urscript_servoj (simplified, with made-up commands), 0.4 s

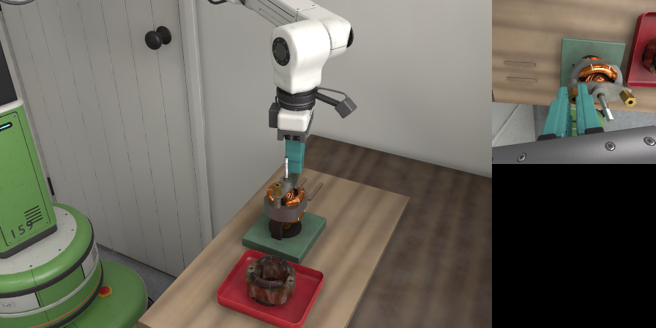R joints -77 83 100 89 -83 -80 138, 756 247 166, 0 0 -100, 47 -88 0, 12. Torso joints 527. Camera 1235 -386 677, -58 61 -54, 74 68 -3
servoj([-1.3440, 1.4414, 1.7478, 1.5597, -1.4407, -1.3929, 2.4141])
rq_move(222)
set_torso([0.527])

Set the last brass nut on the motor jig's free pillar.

servoj([-1.3435, 1.4416, 1.7514, 1.5582, -1.4417, -1.3890, 2.6170])
rq_move(181)
